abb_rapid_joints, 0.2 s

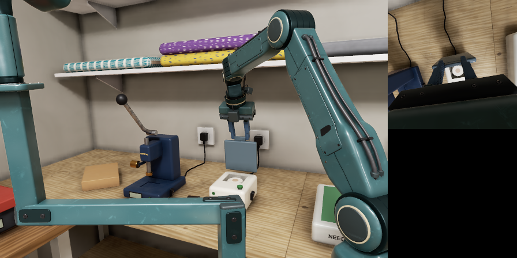R joints -14 30 82 23 52 26, 556 59 1072, 28 -18 -94, -54 -84 0, 40. Camera -358 304 1288, 98 -9 -20, -10 -99 -4
MoveAbsJ [-14.0,29.5,82.2,23.3,52.0,26.1], vmax, fine, tool0;
g_MoveTo 39.7;

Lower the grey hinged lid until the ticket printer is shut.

MoveAbsJ [-20.5,24.5,94.9,29.4,38.1,30.1], vmax, fine, tool0;
g_MoveTo 33.7;
